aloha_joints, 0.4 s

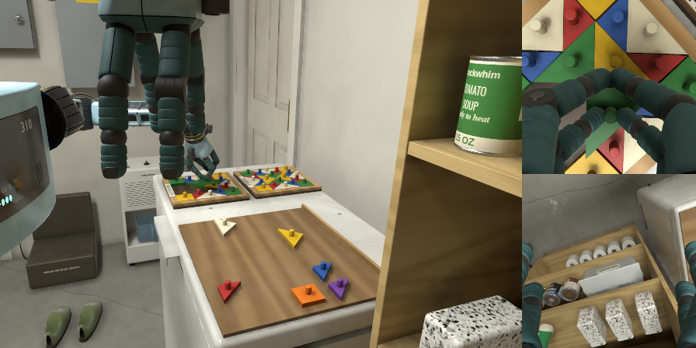R joints -17 137 46 90 136 -106 -57, 406 -266 399, 0 0 -100, 0 100 0, 112, tips 19 -66 131, 19 66 131, -19 66 131, -19 -66 131. L joints 116 113 -116 113 -123 82 -22, 343 603 73, 17 38 -91, 91 -41 0, 0, tips 19 7 131, 19 -6 131, -19 -10 131, -19 14 131. Torso joints 681. Base. Camera 474 -575 473, 4 95 -32, 100 -3 2
[2.021, 1.979, -2.030, 1.965, -2.148, 1.429, -0.376, 0.00, 0.019, 0.007, 0.131, 0.019, -0.006, 0.131, -0.019, -0.010, 0.131, -0.019, 0.014, 0.131, -0.302, 2.393, 0.808, 1.564, 2.381, -1.842, -0.993, 1.00, 0.019, -0.066, 0.131, 0.019, 0.066, 0.131, -0.019, 0.066, 0.131, -0.019, -0.066, 0.131, 0.681, 0.000, 0.000, 0.000]

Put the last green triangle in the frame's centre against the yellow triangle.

[1.994, 1.974, -2.075, 1.951, -2.169, 1.364, -0.349, 0.00, 0.019, 0.006, 0.130, 0.019, -0.003, 0.129, -0.019, -0.005, 0.129, -0.019, 0.009, 0.129, -0.302, 2.393, 0.808, 1.564, 2.381, -1.842, -0.993, 1.00, 0.019, -0.066, 0.131, 0.019, 0.066, 0.131, -0.019, 0.066, 0.131, -0.019, -0.066, 0.131, 0.681, 0.000, 0.000, 0.000]
